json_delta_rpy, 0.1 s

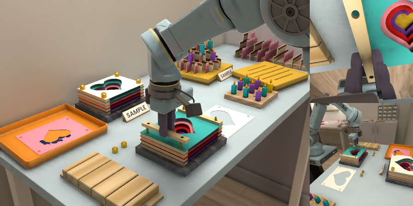R 580 -39 893, 0 0 -100, -1 -100 0, 14. Base. Camera 172 467 1264, 59 -69 -42, -76 -65 -2

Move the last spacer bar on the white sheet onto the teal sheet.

{"arm": {"position": {"x": -0.1, "y": 0.2, "z": -5.6}, "grip": 0.12}}
